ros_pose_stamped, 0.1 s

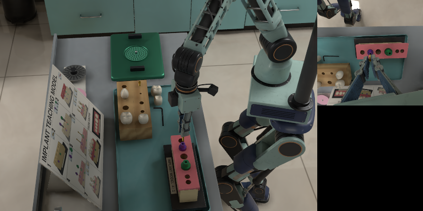R 295 414 186, 0 1 -100, -52 86 0, 8. Camera 155 1427 1318, 15 -69 -71, -98 -21 0
pose: {position: {x: 0.2950, y: 0.4144, z: 0.1862}, orientation: {x: -0.268, y: 0.963, z: 0.002, w: 0.002}}
gripper: {position: 0.0085}

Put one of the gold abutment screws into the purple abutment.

pose: {position: {x: 0.2951, y: 0.4152, z: 0.1851}, orientation: {x: -0.268, y: 0.963, z: 0.002, w: 0.003}}
gripper: {position: 0.0000}
